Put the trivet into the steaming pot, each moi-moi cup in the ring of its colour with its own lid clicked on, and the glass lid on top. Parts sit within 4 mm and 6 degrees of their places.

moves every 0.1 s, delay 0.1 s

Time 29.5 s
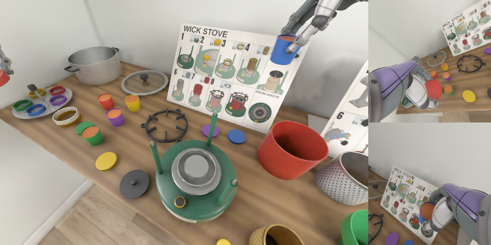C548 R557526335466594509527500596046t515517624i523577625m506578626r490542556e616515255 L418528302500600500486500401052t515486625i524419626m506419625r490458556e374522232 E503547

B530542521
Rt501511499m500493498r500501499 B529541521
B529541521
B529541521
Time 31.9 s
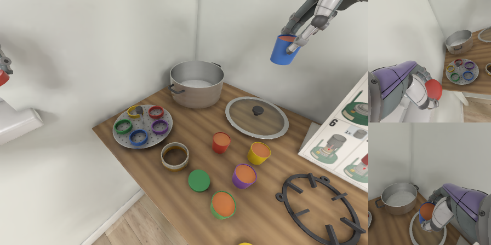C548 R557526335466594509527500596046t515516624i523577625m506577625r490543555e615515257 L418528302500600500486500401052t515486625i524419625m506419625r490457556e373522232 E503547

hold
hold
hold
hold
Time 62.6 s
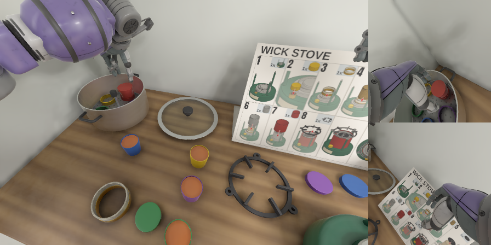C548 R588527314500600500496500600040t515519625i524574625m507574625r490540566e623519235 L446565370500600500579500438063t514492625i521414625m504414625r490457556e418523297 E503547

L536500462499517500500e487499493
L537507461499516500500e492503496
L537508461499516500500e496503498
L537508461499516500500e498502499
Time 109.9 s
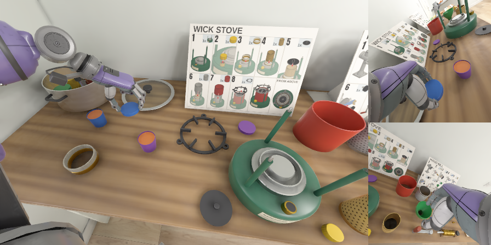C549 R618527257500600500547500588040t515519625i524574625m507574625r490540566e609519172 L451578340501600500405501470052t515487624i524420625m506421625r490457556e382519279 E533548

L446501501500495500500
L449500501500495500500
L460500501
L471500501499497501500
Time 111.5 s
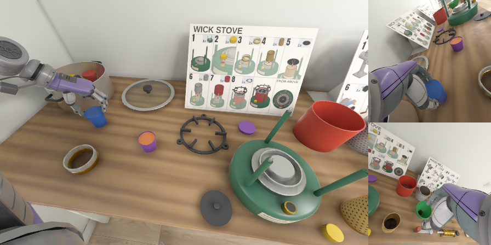C549 R618527257500600500547500588040t515519625i524574625m507574625r490540566e609519172 L420584342500600499408500461052t515487624i524420625m506421625r490457556e379518267 E533548

hold
hold
hold
L500500499
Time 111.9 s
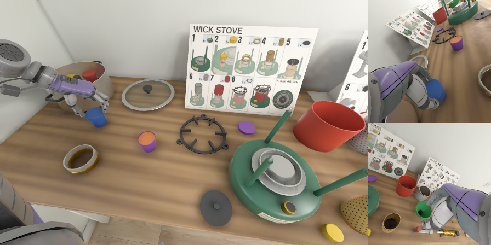C549 R618527257500600500547500588040t515519625i524574625m507574625r490540566e609519172 L420585342500600500408500461052t516487624i524420625m506421625r490457556e379519267 E533548

hold
L500500499
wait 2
Lt502463490
L500501500
L500504500
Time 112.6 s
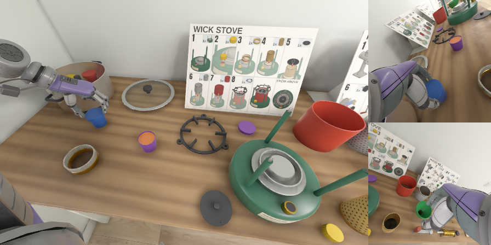C549 R618527257500600500547500588040t515519625i524574625m507574625r490540566e609519172 L420585342500600500408500461052t517487624i524420625m506421625r490457556e379518267 E533548

L500507500
L500509500
L500511500
L500510500500500500500
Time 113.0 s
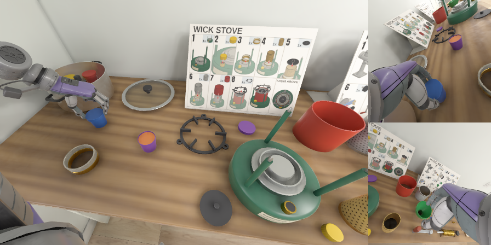C549 R618527257500600500547500588040t515519625i524574625m507574625r490540566e609519172 L420587342500600500408500461051t515487624i524420625m506421625r490457556e379519267 E533548

hold
hold
L499503499
L499497499
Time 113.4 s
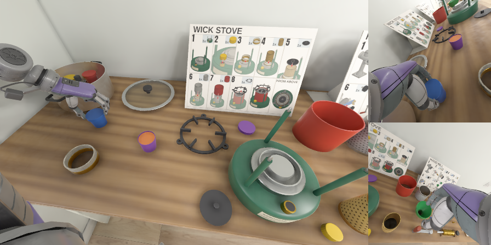C549 R618528257500600500547500588040t515519625i524574625m507574625r490540566e608519172 L421587342500600501408501461051t515487624i524421625m506422625r490457556e378519268 E533548

L500487500i498519497m500517496
L500474500500499500500
L499459501500498500500
L497450504500497500500
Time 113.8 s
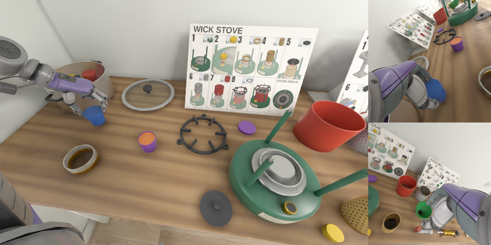C549 R618527257500600500547500588040t515519625i524574625m507574625r490540566e609519172 L420582341500600500408500460051t515487624i525420625m506421625r490457556e379518266 E533548

L490449513500497500500
L482454523500497500500
L474468533500497500500
L468481540500497500500
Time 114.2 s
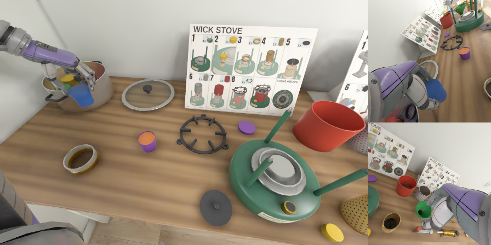C549 R618527257500600500547500588040t515519625i524574625m507574625r490540566e609519172 L416562347500600500410500456051t515487624i525420625m507421625r490457556e379515267 E533548

L466492542500497500500
L466498542500497500500
L472501534
L481501524500498501500
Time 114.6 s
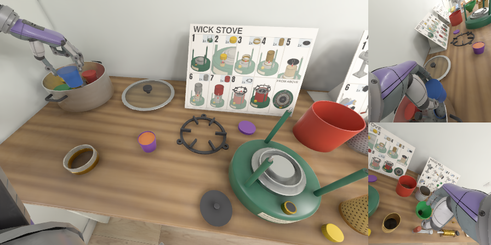C549 R618527257500600500547500588040t515519625i524574625m507574625r490540566e609519172 L403556363501600500412501453051t515487624i525420625m507421625r490457556e384519283 E533548

L490500513
hold
hold
hold
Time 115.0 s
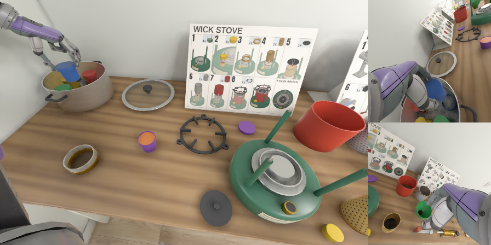C549 R618527257500600500547500588040t515519625i524574625m507574625r490540566e609519172 L398557370500600499413500451051t515487624i525420625m507421625r490457556e388521291 E533548

L500510501t502469493i498517497m499515496
L500521502t502473495i498515498m499513497
L500530502t502476496i498513498m500511497
L500534501t501484498i499509499m500507498r500499499
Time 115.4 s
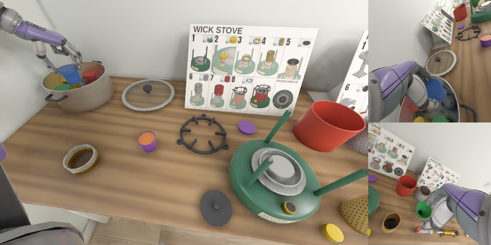C549 R618527257500600500547500588040t515519625i524574625m507574625r490540566e609519172 L398561370500600500413500451052t515487624i524420625m506421625r490457556e388521291 E533548

L500535500t501484498
L500533499
L500526499m500507499r500500501
L500518500
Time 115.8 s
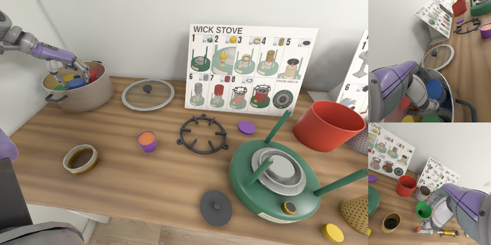C549 R618527257500600500547500588040t515519625i524574625m507574625r490540566e609519172 L398575371500600500413500451053t515488624i524420625m506421625r490456555e387522290 E533548

L500513500
L500510500
L500506500
hold
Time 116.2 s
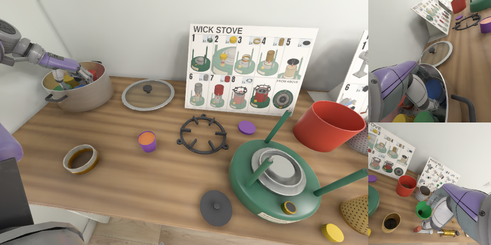C549 R618527257500600500547500588040t515519625i524574625m507574625r490540566e609519172 L398581370500600500413500451053t515488624i524420625m506421625r490456556e387523291 E533548

hold
Lt497510499i500493500m500495500
hold
Lt497510499m501494500
Lt499504500i499497500m500494500
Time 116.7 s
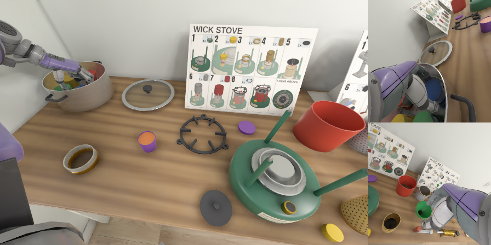C549 R618527257500600500547500588040t515519625i524574625m507574625r490540566e609519172 L398582370500600500413500451062t514494624i524416625m506418625r490456556e387523291 E533548

Lt500498500i498500500m499497500
Lt501495501i498501500m498500500
Lt501495500i498501500
hold
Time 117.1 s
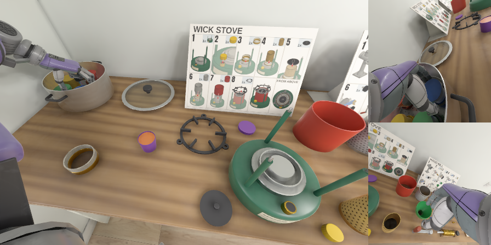C549 R618527257500600500547500588040t515519625i524574625m507574625r490540566e609519172 L398582370500600500413500451067t513496624i523413625m505413625r490456556e387523291 E533548

Lt500498500i499501500
hold
hold
L501489500500501500500
L503476499
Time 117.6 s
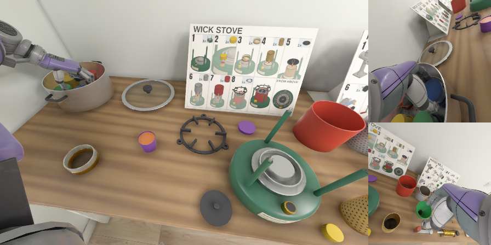C549 R618527257500600500547500588040t515519625i524574625m507574625r490540566e609519172 L398582370500600500413500451062t513492624i521415625m505414625r490456556e388523291 E533548

L511464497500501500500
L521459495500502500500
L535467493500502500500e495498489
L547482490500502500500e495498489
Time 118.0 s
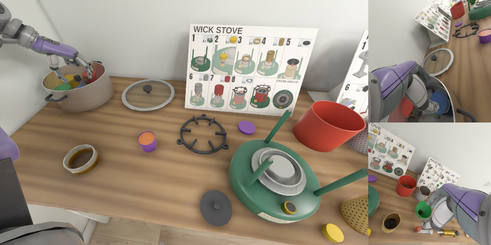C549 R618527257500600500547500588040t515519625i524574625m507574625r490540566e609519172 L404567369500600500412500453062t513492624i521415625m505415625r490456556e386521289 E533548

L553496489
L555505488500502499500
L556509488500502499500
L555510487500502499500
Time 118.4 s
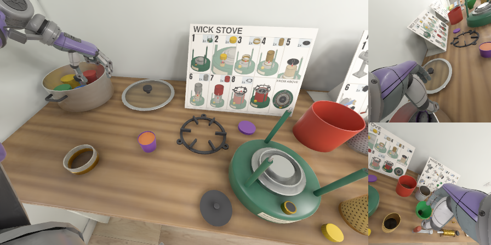C549 R618527257500600500547500588040t515519625i524574625m507574625r490540566e609519172 L426566364499600500410500456062t513492624i521415625m505415625r490456556e385520285 E533548

L555510488500502499500
L555509488500502499500
L556510488500502500500
L556510488500502500500
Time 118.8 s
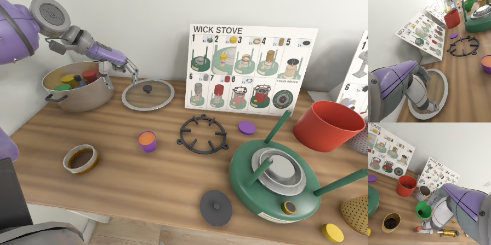C549 R618527257500600500547500588040t515519625i524574625m507574625r490540566e609519172 L449570359500600500409500458062t513492624i521415625m505415625r490456556e386520288 E533548

L556510487500502499500
L556509488500502499500
L555510487500502500500
L554509488500502500500
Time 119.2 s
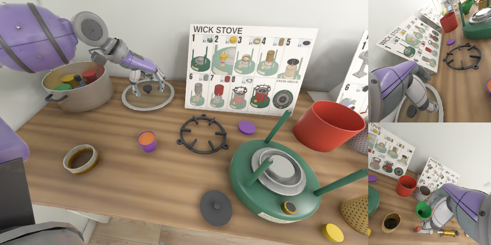C549 R618527257500600500547500588040t515519625i524574625m507574625r490540566e609519172 L472574354500600500408500461062t513492624i521415625m505415625r490456556e392525297 E533548

L554509488500502499500
L556509488500502499500e532519530
L554509488500502500500e533516528
L554509488500502500500
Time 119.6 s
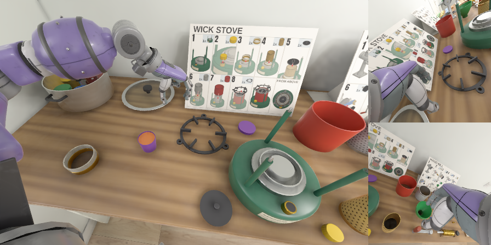C549 R618527257500600500547500588040t515519625i524574625m507574625r490540566e609519172 L496578348500600500407500463062t513492624i521415625m505415625r490456556e403533309 E533548

L554510488500502500500
L556510488500502500500
L555510488500502500500
L554509488501502499500
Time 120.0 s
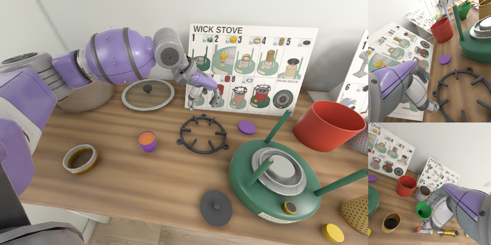C549 R618527257500600500547500588040t515519625i524574625m507574625r490540566e609519172 L518581343499600499406499466062t513492624i521415625m505415625r490456556e421541320 E533548

L555509488501502499500
L555509488500502499500e551509510
L554510488500502500500e551507507
L549508489e547507503
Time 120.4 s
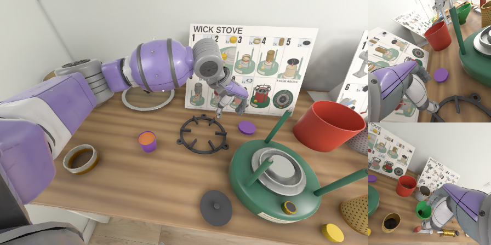C549 R618527257500600500547500588040t515519625i524574625m507574625r490540566e609519172 L542586338500600499405500469062t513492624i521415625m505415625r490456556e442547326 E533548

L539508491501501500500e537505501
L529505493500501499500e527504499
L515502497500501499500e513502499
hold
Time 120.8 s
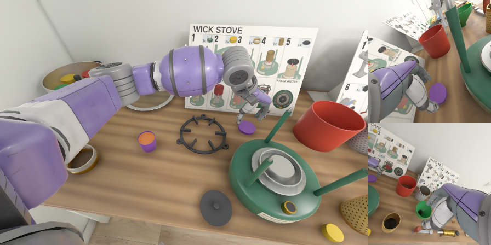C549 R618527257500600500547500588040t515519625i524574625m507574625r490540566e609519172 L556588334500600499405500470062t513492624i521415625m505414625r490456556e458549326 E533548

hold
hold
hold
hold
L500511500500498500500t502504500i502496500m502496500r500505508
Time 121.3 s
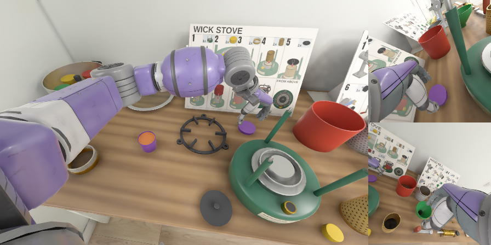C549 R618527257500600500547500588040t515519625i524574625m507574625r490540566e609519172 L557588334500600500404500471062t513492624i521415625m505415625r490456556e459549326 E533548

L500520499500497500500
L500522499500497500500r500503507
L500518500r500499504
L499510500m500499500
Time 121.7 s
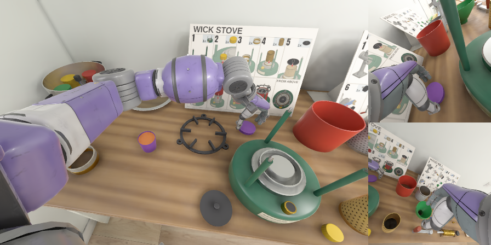C549 R618527257500600500547500588040t515519625i524574625m507574625r490540566e609519172 L557594334500600500405500467069t515495624i523411625m506411625r490461564e459552325 E533548

L499504500
hold
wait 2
L500500500500502500500t500496500i501503500m500503500
L500500500500504500500t500490500i501509500m500508500
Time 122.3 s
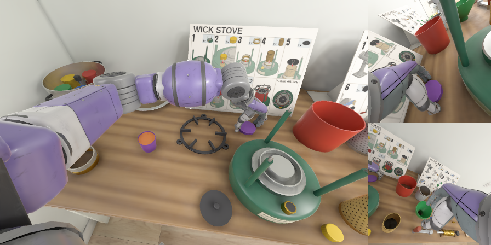C549 R618527257500600500547500588040t515519625i524574625m507574625r490540566e609519172 L557597334500600500406500467070t515496624i523411625m506410625r490460566e458553325 E533548

Lt500487500i500513500m500512500
Lt500488500i500512500m500512500
Lt500501500i499500500
Lt501487499i499505500m500504499r500500499
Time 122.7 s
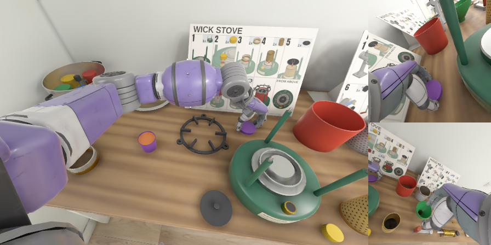C549 R618527257500600500547500588040t515519625i524574625m507574625r490540566e609519172 L557597334500600500404500470055t515489624i524420625m506419625r490460566e458553325 E533548

Lt502472495i499511498m500509497r500500497
Lt503460491i499517497m499514496
L499499500t502463491r500500497
L495491499500502500500t502463490i498520496m500518495r500500497
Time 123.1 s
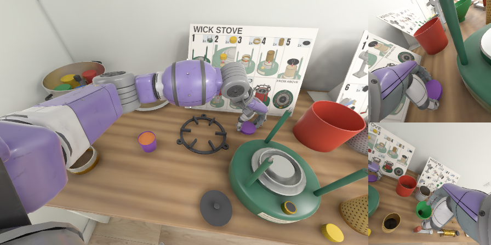C549 R618527257500600500547500588040t515519625i524574625m507574625r490540566e609519172 L557597334500600500404500470052t516487624i524420625m506419625r490460564e458553325 E533548

L487482497500503500500
L472479494500504500500r500500497
L459482491500505500500
L450486489500506501500r500499497
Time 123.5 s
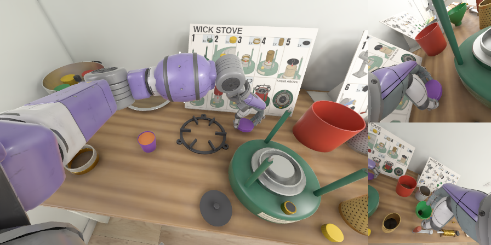C549 R618527257500600500547500588040t515519625i524574625m507574625r490540566e608519172 L551591333500600500403500474052t515487624i525420625m506419625r490460560e452551326 E533548

L446490488500507501500e447486494
L445492487499507500500
L446493487499507500500r500499498
L444493487499507500500
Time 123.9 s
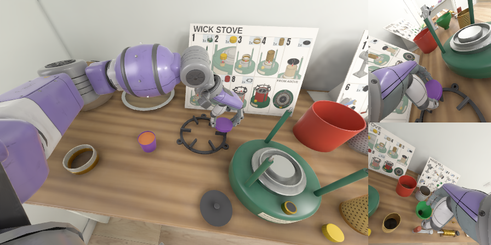C549 R618527257500600500547500588040t515519625i524574625m507574625r490540566e609519172 L529586328500600501401500483052t515486624i525420625m506419625r490459557e431545323 E533548

L445493488499506501500
L445493488500506501500t504463490r500499500
L445493487500507500500
L445493487499507500500
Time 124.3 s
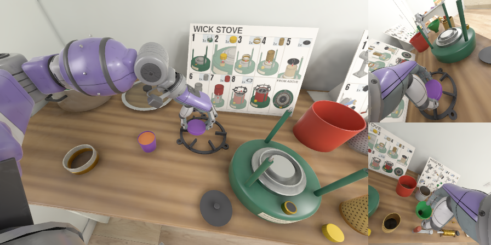C549 R618527257500600500547500588040t515519625i524574625m507574625r490540566e609519172 L506583323500600501400500492052t515487624i525420625m506419625r490458556e408538313 E533548

L444493488499507501500
L447493488499506501500
L450493489499506500500
L461495491500505500500
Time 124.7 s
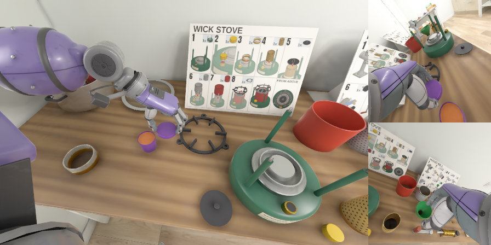C549 R618527257500600500547500588040t515519625i524574625m507574625r490540566e609519172 L483580318500600500400500502052t515487624i525420625m506419625r490457556e390524295 E533548

L472496494500503500500e488487473
L486498497
L495500500
hold
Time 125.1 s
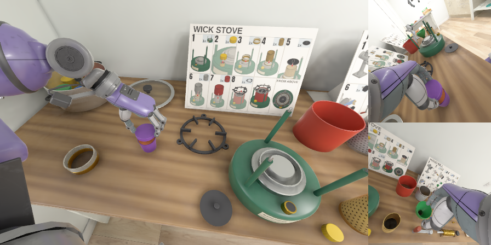C549 R618527257500600500547500588040t515519625i524574625m507574625r490540566e609519172 L471578315501600501400501506052t515487624i525420625m506419625r490457556e384518283 E533548

hold
L499506500
L498513500
L499515500
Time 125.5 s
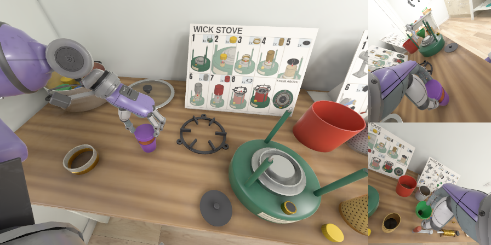C549 R618527257500600500547500588040t515519625i524574625m507574625r490540566e609519172 L471579315500600500400500506052t515487624i525420625m506419625r490457556e384518283 E533548

L500512500
L500509500
L500506500
L500504500
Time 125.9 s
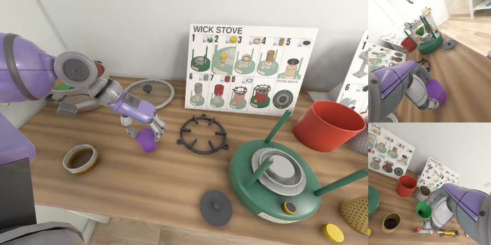C549 R618527257500600500547500588040t515519625i524574625m507574625r490540566e609519172 L471585315500600500400500506052t515487624i525420625m506419625r490457556e384518284 E533548

hold
hold
hold
L500503500
L500507500
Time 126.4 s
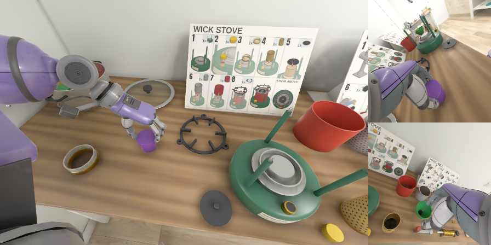C549 R618527257500600500547500588040t515519625i524574625m507574625r490540566e609519172 L471586315500600500400500506052t515487624i525420625m506419625r490457556e385518285 E533548

L500510500
L500511500
L499510500
L499509500499501501500
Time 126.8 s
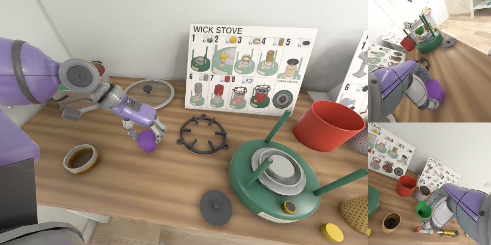C549 R618527257500600500547500588040t515519625i524574625m507574625r490540566e609519172 L471587315501600501400501506051t516487624i525421625m506421624r490457556e385518285 E533548

hold
hold
L499504500
L498498501499499501500
